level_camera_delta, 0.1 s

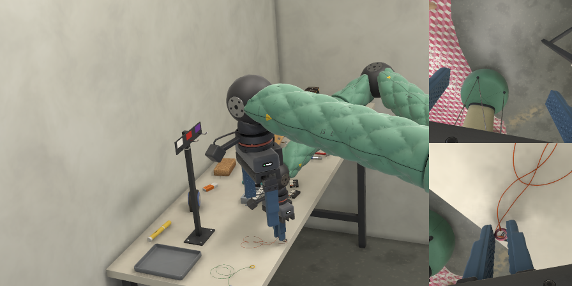R 96 1045 1683, -1 100 0, -50 0 87, 15. L 28 563 1019, 0 100 0, -28 0 96, 110. Camera 1078, -4 39 92, 99 11 0

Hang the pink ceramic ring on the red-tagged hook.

R492458502497509506498 L501499499500500500500
